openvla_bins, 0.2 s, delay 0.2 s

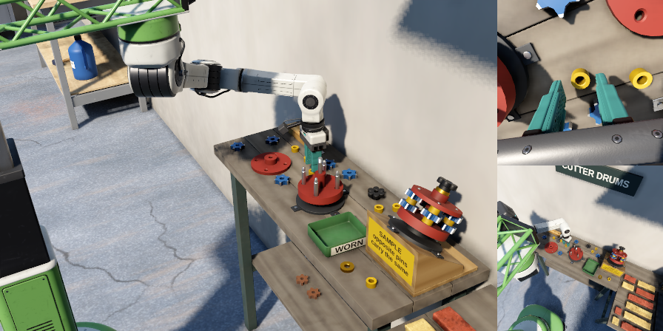R 196 -5 1814, 6 85 52, -27 -48 83, 40. Base. Camera 990, -7 -85 -52

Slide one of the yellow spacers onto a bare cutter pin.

129 136 133 128 128 128 107 128 128 128
